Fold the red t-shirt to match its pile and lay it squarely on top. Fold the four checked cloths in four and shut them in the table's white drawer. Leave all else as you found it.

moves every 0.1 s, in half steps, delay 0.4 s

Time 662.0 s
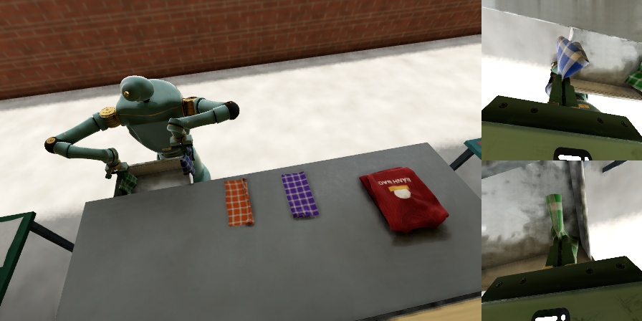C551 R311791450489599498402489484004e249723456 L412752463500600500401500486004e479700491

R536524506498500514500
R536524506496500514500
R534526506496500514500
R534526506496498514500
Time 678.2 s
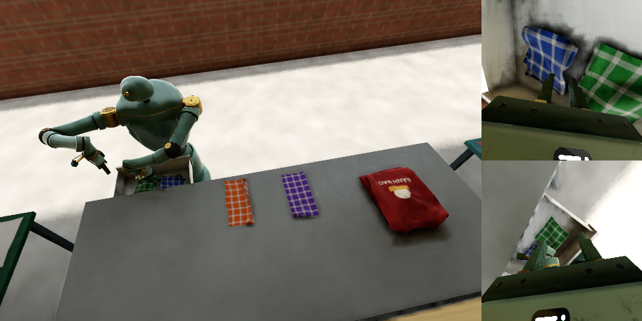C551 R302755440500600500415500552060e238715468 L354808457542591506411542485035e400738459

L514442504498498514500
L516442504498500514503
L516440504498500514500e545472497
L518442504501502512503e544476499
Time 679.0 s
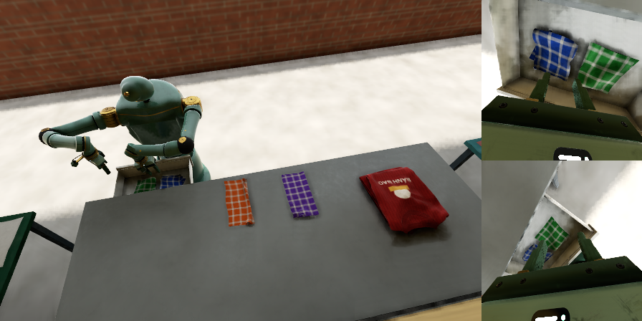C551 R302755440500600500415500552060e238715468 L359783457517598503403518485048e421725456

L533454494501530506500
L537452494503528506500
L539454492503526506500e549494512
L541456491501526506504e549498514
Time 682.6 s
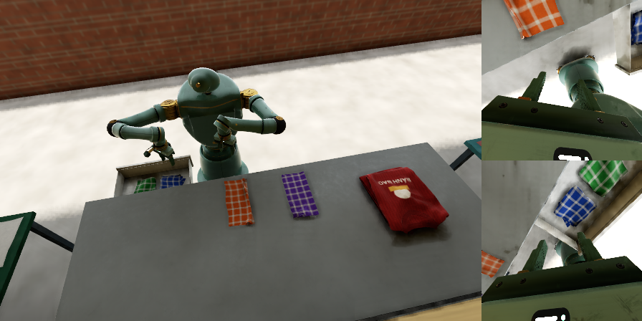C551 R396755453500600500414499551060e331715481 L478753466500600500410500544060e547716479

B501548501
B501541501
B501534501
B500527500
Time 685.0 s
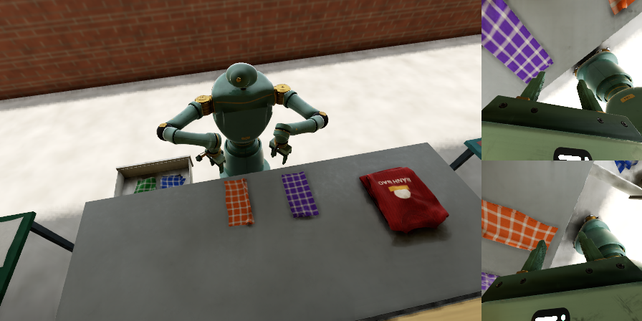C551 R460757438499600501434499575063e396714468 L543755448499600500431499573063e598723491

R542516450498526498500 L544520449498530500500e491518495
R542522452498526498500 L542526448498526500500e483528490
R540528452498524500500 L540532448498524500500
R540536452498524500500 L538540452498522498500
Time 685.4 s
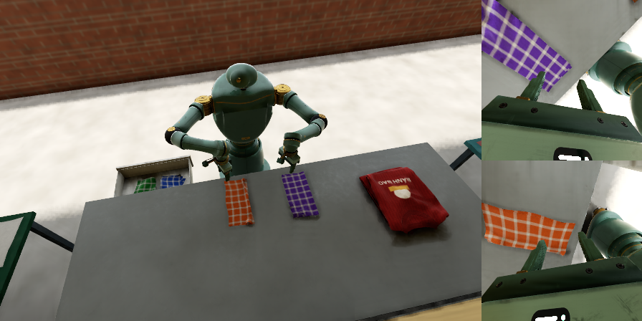C551 R469759427499600501449499586063e408716462 L553759437499600501449499586063e597726490

R537544456496524500500 L535546456498522498500
R533552459496522500500 L531552459498522500500
R528558463498522500500 L526558465498522500500
R524560467498522500500 L522558468498520500500
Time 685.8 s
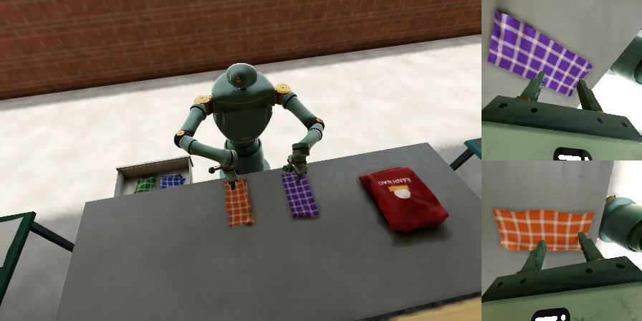C551 R479766416500600501468499595063e420719458 L563767425500600501467499594063e593732488

R517550476498518500500 L513550477498518500500
R510536485498514500500 L506536487496514500500
R505518493 L501518494
L500504498498502498500
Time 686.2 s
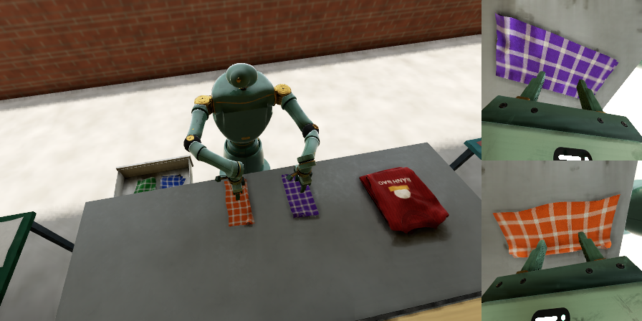C551 R484777409499600501481499598063e431726457 L568777418499600501480499598063e587740486

L498500500
hold
R500500502
R500504502 L500502502
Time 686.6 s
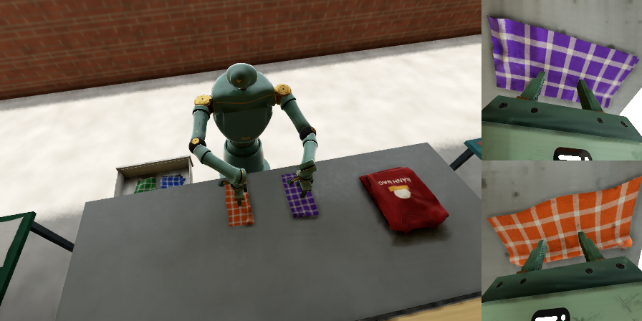C551 R485782407499600500488500599063e434729457 L569783416500600500486500599063e585743486

R502510502500502498500 L500508502
R502518502 L498516500
R504522502 L498522500500502500500
R502520502 L498520500
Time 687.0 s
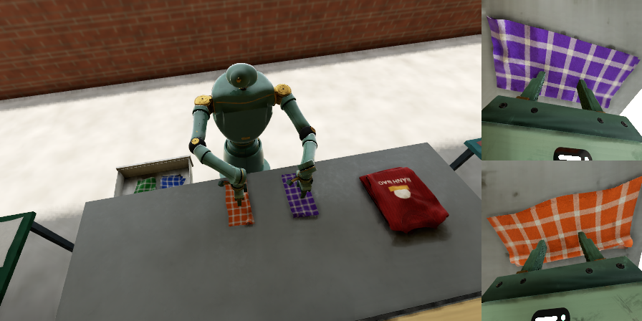C551 R485783407500600500488500599063e434729457 L569783416500600500486500599063e585743486

R502514502498502500500 L500512500498502500500
L500504500
hold
L500500502
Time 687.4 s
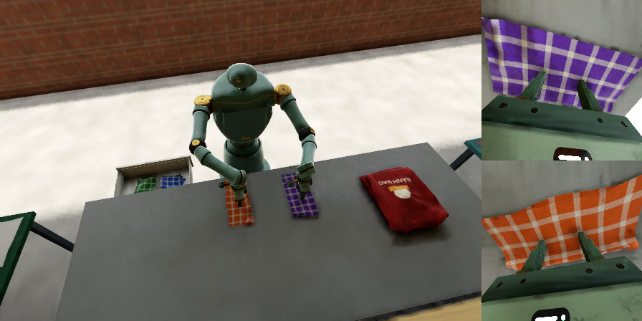C551 R486787407500600500488500599063e434732457 L569787416500600500487500599063e584745486

hold
hold
R500502502 L500500502
R500504502 L500504502
R500506502 L500506500
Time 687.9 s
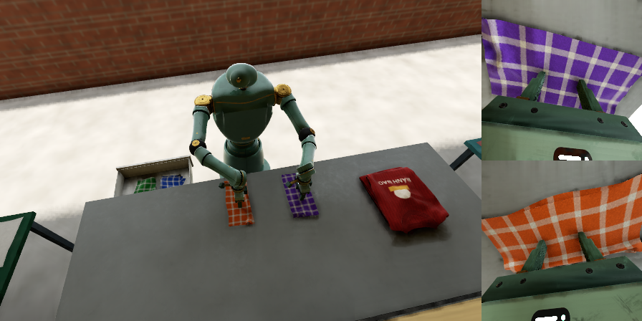C551 R486788407500600500489501599063e434733457 L569788416500600499487501599063e584745486

R500506502500500500490 L500506500500500500490
R500506502500498500490 L500504502500500500490
R500506500 L500506500
R500506500500500500504 L500506500500500500503
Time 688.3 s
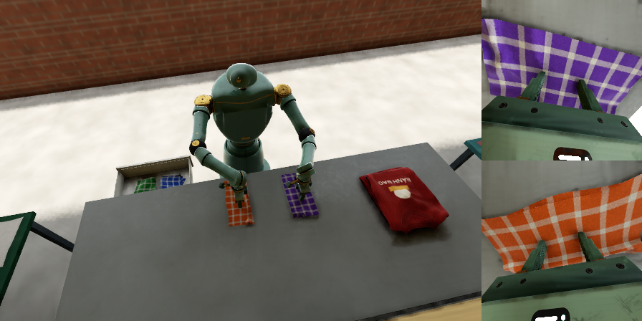C551 R486788407500600500489500599063e434733457 L569789416500600499488501599063e584746487

R500506500500500500496 L500506500500500500495
hold
hold
hold
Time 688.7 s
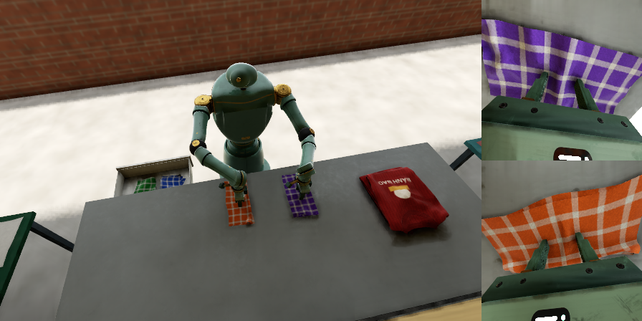C551 R486788407501600500489500599055e434733457 L569789416500600500488500599055e584746486

R500508498498500500492 L500504500500500500493
hold
R500506500500500502493 L500506500500500500493
hold
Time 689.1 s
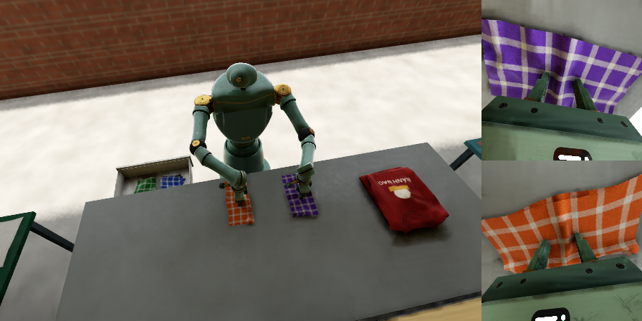C551 R486788407501600500489500599049e434733457 L569789416500600500488500599048e584746486

R500506498500500500493 L500506500500500500493
hold
R498506500498500500494 L500506500500500500493
hold
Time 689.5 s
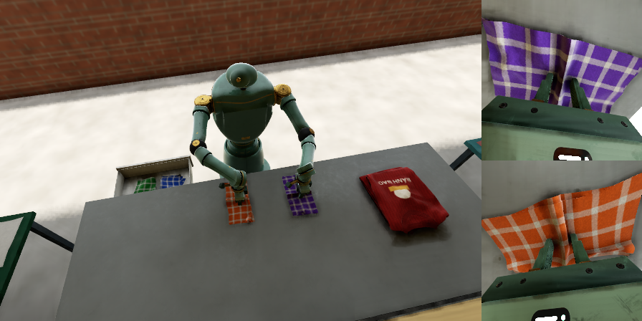C551 R486788407500600500489500599028e434733457 L569789416500600500488500599028e584746486

R500508500500500500492 L500504500500500500493
hold
R500506500500500500493 L500506500500500500493
R500506500500500502493 L500506500500500500493
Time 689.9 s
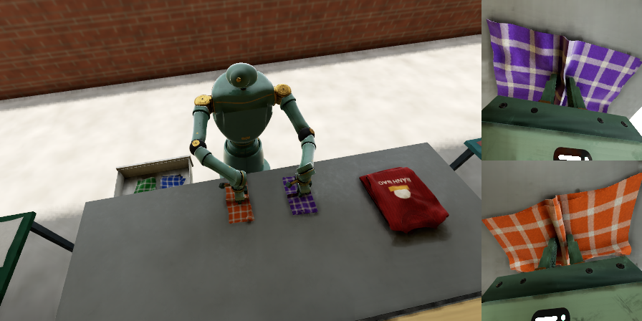C551 R486788407501600499489501599022e434733457 L569789416500600500488500599021e584746486

R500506500500500502495
R500508500500500500495
hold
hold
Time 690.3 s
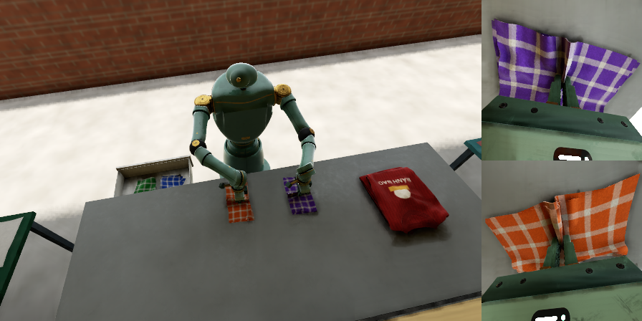C551 R486788407500600500489500599010e434733457 L569789416500600499488501599006e584746486

R498506500
hold
hold
R500508500
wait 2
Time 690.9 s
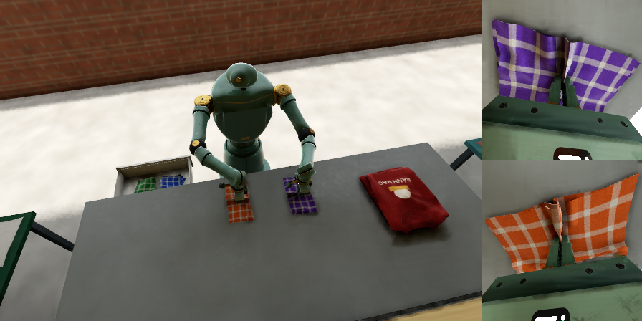C551 R486788407501600499489501599004e434733457 L569789416500600499488501599006e584746486

hold
hold
R500506500
hold
hold
R500508500
hold
hold
R498506500
L500508502
R500508500
L500506502
hold
L500506500
R498506500
hold
hold
R500508500
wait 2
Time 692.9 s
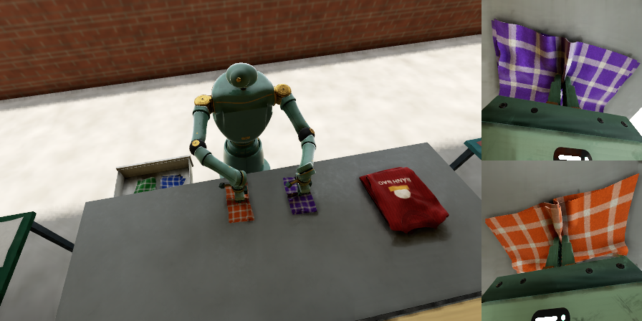C551 R486788407501600499489501599004e434733457 L569789416500600499488501599006e584746487

L500508500
R500506500
hold
R500508500 L500506500
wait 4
R500506500
hold
R500508500
hold
hold
hold
L500508500
R500506500
L500506502
R500508500
hold
hold
L500508500
hold
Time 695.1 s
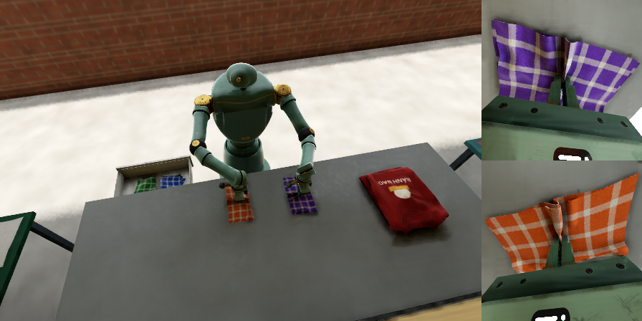C551 R486788407501600499489501599004e434733457 L569789416500600499488501599006e584746487

R500506500 L500506500
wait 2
R500496500 L500496502
R500484498 L500484500
R500468498 L502466500500500500495
R498454500 L502450502
R498448502502500502500 L500444502
R500448502 L500448502502500500500
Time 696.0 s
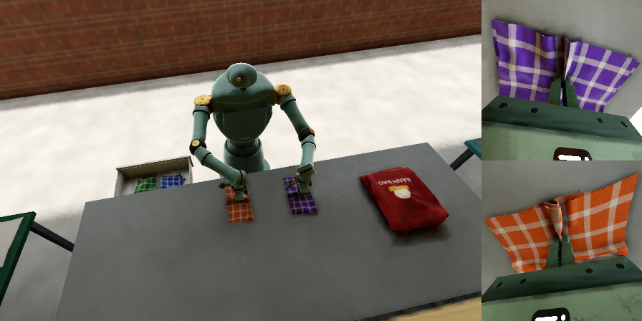C551 R486787407500600500489500599004e434732457 L569788416500600500488500599005e584745486

R500448500 L500448502
R500448500 L498446502500498500500
R498448504 L498446504
R497448506500498500500 L500448504
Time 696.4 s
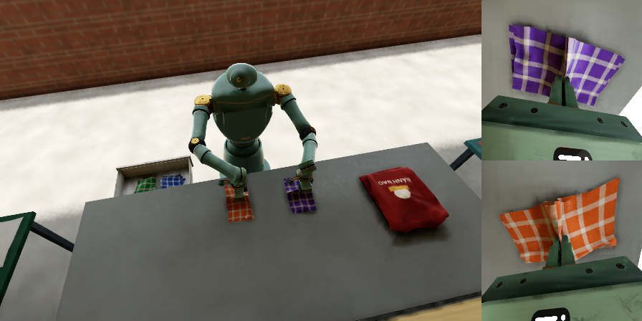C551 R486779407500600500489500599004e434726457 L569779416500600500488500599003e585740485

R495448506 L499448506
R495448507500498500500 L497448508502498500500
R493448509 L495448509
R493450509 L495450509e507458505
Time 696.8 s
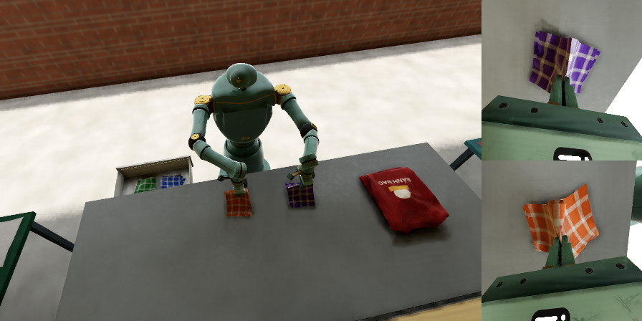C551 R486766407500600500488500599004e434719457 L569766416500600500487500599003e585733484

R495458507500498500500 L497458508
R495470506 L497468506
R498484504 L498484504
hold
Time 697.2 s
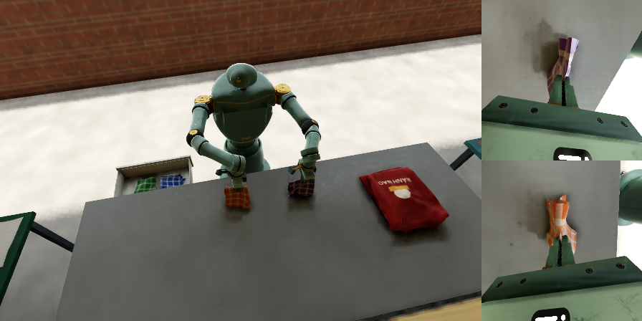C551 R485757408500600500487500599004e433713457 L568757418500600500486500599003e586725484

hold
hold
hold
hold
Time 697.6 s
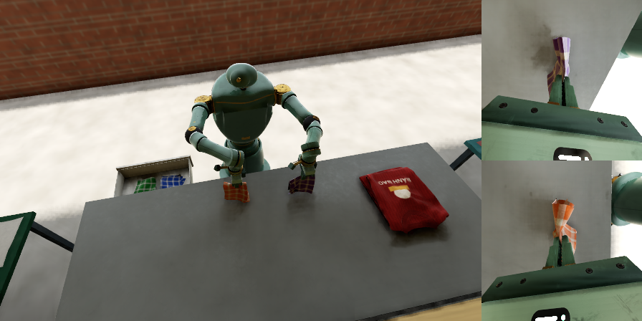C551 R484752409500600500486500599004e433710458 L568752419500600501486499599003e586722484

hold
hold
hold
hold
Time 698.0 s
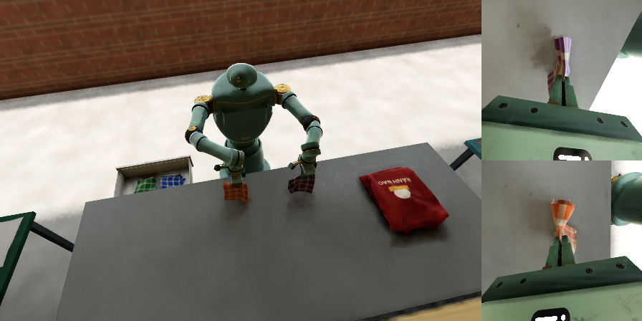C551 R484752409500600500486500599004e433710458 L568752419500600501486499599003e586722484

hold
hold
hold
hold
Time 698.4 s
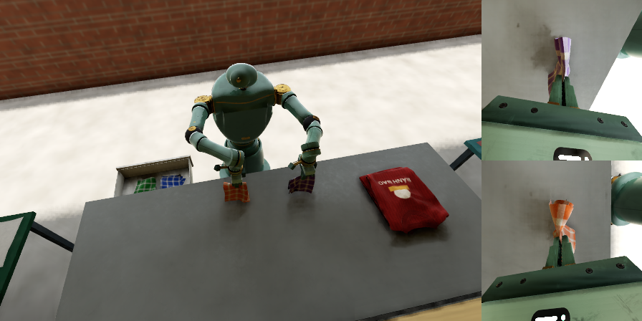C551 R484752409500600500486500599004e433710458 L568752419500600501486499599003e586722484

hold
hold
hold
hold
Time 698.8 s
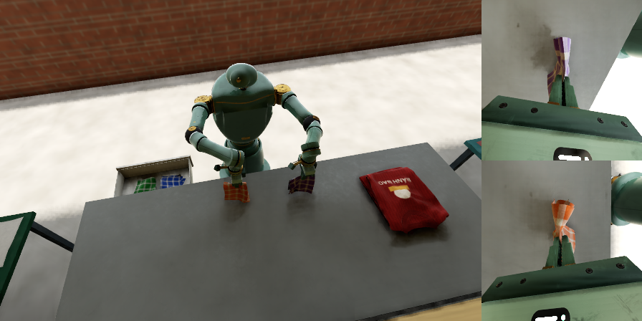C551 R484752409500600500486500599004e433710458 L568752419500600501486499599003e586722484

hold
hold
hold
hold
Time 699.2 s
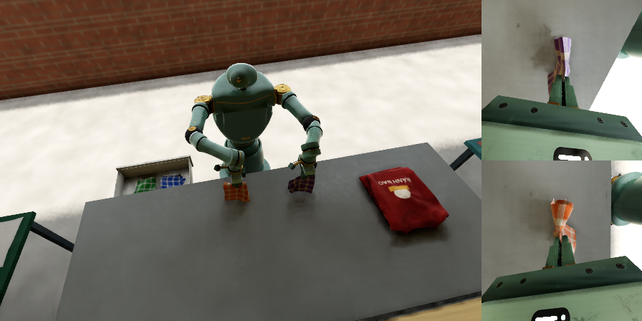C551 R484752409500600500486500599004e433710458 L568752419500600501486499599003e586722484

hold
hold
hold
hold
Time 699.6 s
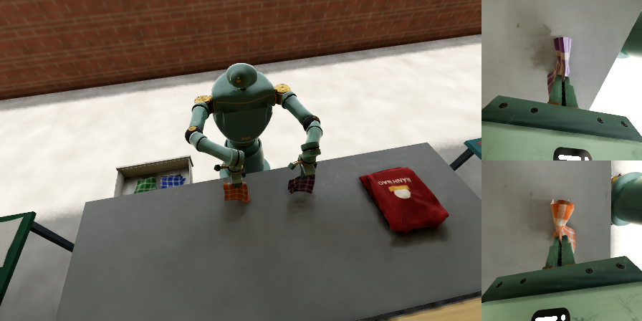C551 R484752409500600500486500599004e433710458 L568752419500600501486499599003e586722484

hold
B500497500
B500491500
B499483500
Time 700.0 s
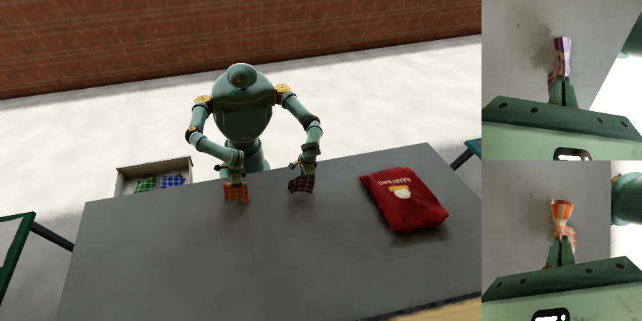C551 R484752409500600500486500599004e433710458 L568752419500600501486499599003e586722484

B499475499
B499468499
B499461500
B498454500
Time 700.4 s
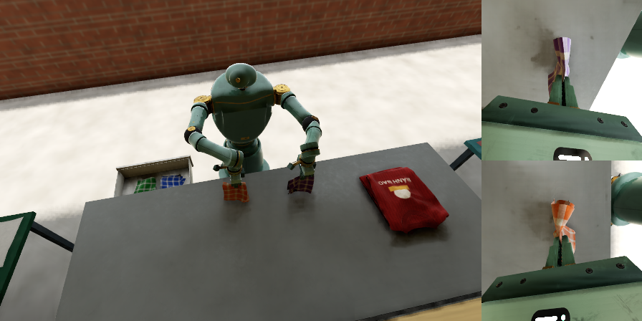C551 R481752409500600500486500599004e429710457 L565752418500600501486499599003e583722484

B498447499
L498496502 B498441499
B498438499
B498434499
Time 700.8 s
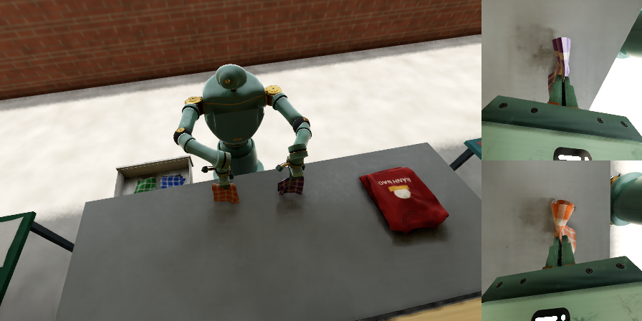C551 R465752407500600500486500599004e414710455 L549752416500600501486499599003e567722482

B497430499
B497428499
B497428499
B498428499
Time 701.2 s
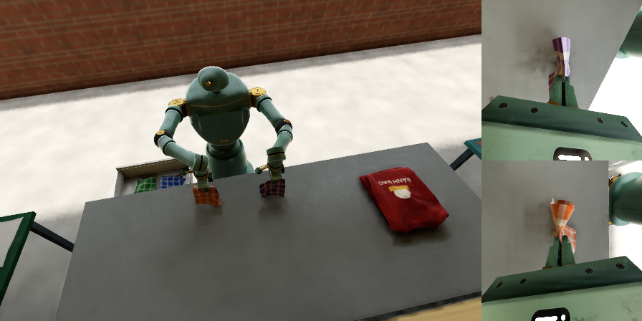C551 R439752403500600500487500599004e388711452 L523752412500600501487499599003e541722478

B498428499
B497429498
B497432498
B498435499
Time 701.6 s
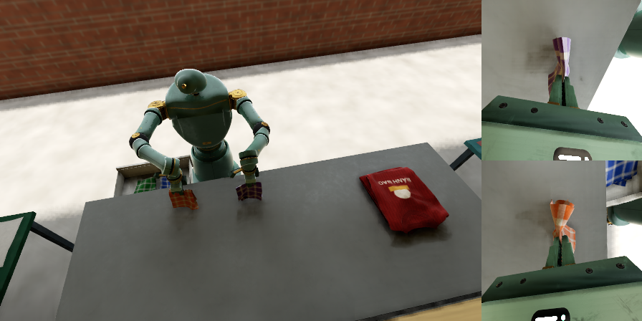C551 R409752399500600500487500599004e358711448 L493752408500600501487499599003e511722473

B498439500
B498445499
B498450499
B498456499
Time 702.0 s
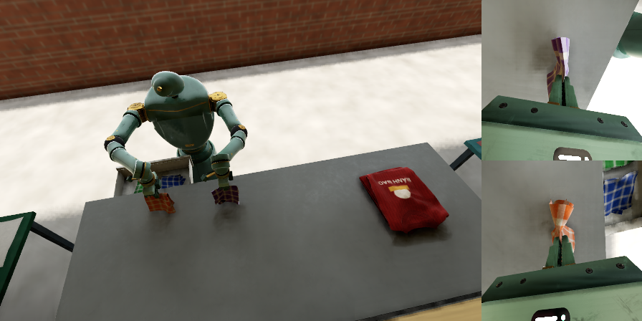C551 R379752396500600500487500599004e329710445 L463752404500600501487499599003e482722469

B499463499
B499471499
B499478500
B500486500
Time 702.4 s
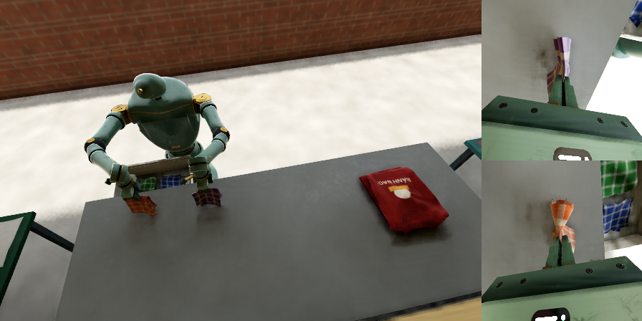C551 R356752393500600500488500599004e307711442 L440752401500600501488499599003e461722467

hold
hold
hold
hold
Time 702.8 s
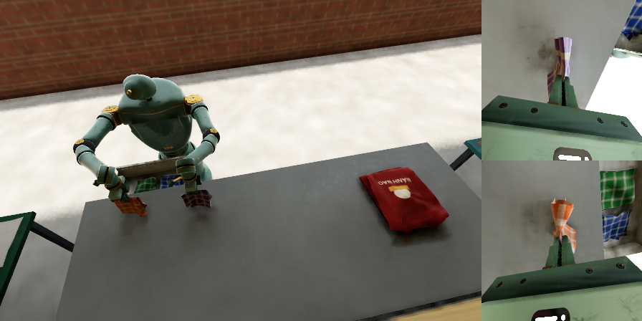C551 R347752392500600500488500599004e298711441 L431752400500600501488499599003e451722465

hold
hold
hold
hold
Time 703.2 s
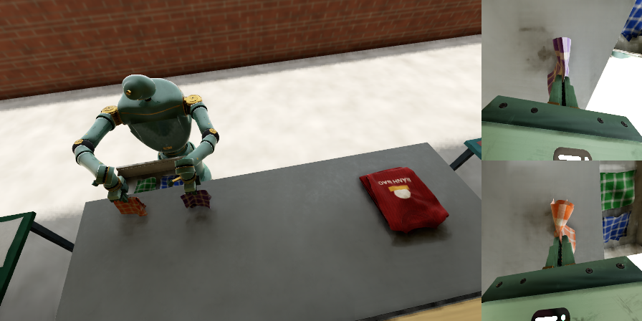C551 R348752392500600500488500599004e297710441 L432752399500600501488499599003e451722465

hold
hold
hold
hold
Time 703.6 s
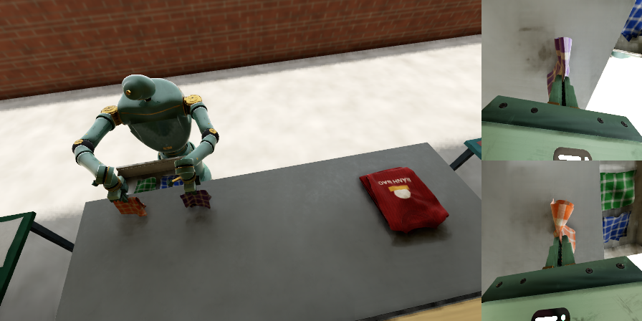C551 R348752391500600500488500599004e297711441 L432752399500600501488499599003e451722465

hold
hold
hold
hold
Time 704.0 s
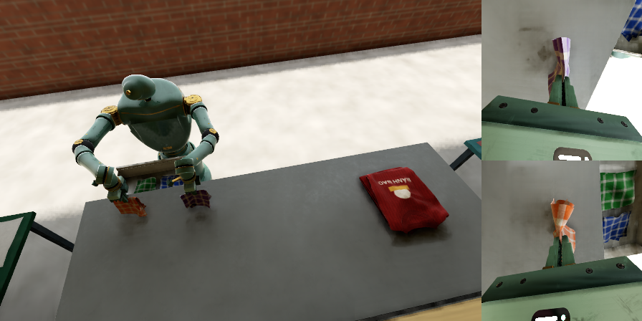C551 R348752391500600500488500599004e297711441 L432752399500600501488499599003e451722465

hold
R493496509500494500500 L499496508500496500500
R486494517500486500500 L498496514500490500500
R477492526500478500500 L495496522500484500500e527486513
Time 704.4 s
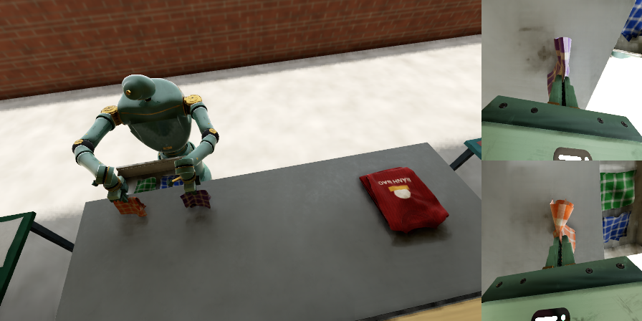C551 R348752391500600500488500599004e297711441 L432752399500600501488499599003e451722465

R470492531500470500500 L493496527500482500500
R468494535502468500500 L494494532500480500500
R468494537502468500500 L494494534500478502500
R470494537502468500500 L492496533500478502500
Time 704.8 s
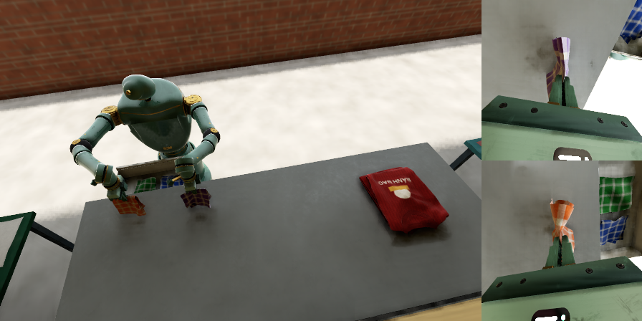C551 R345751394500600500479500598004e293710441 L432752402500600500481500598003e454721466

R470494537500468500500 L492496533500478500500
R470496537500468500500 L492494531502478500500
R469496539502468500500 L492494531502478500500
R469498539502468500500 L490496533500478500500
